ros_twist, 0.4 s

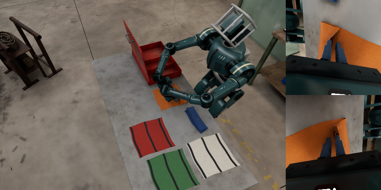R 428 -68 29, -59 0 -81, -81 1 59, 12. L 426 64 30, -59 0 -81, 81 -1 -59, 13. Base. Camera 988 903 1319, -19 -59 -78, -94 34 -3

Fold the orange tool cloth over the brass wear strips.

right_twist: {linear: {x: 0.026, y: 0.000, z: 0.021}, angular: {x: 0.00, y: -0.15, z: 0.00}}
right_gripper: {position: 0.020}
left_twist: {linear: {x: 0.028, y: -0.003, z: 0.021}, angular: {x: 0.00, y: -0.17, z: 0.00}}
left_gripper: {position: 0.020}
cmd_vel: {linear: {x: 0.000, y: 0.000}, angular: {z: 0.000}}
